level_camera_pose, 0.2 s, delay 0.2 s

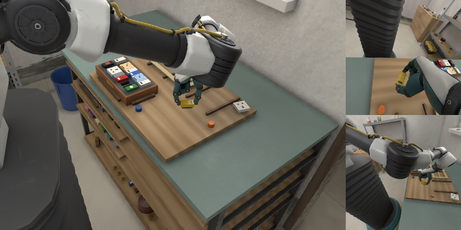R 71 616 749, 5 96 -26, -99 3 -10, 24, tips 15 19 124, 15 73 125, 6 44 64, -10 41 58, -21 40 52. Base. Camera 743, 3 67 74, 100 -4 0
R518654437505596474401503490024t500500500i500500500m500500500r500500500l500500500 B500500500

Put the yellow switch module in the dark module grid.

R501654458497597476405505532010t502520496i503481496m500501498r500501499l500501499
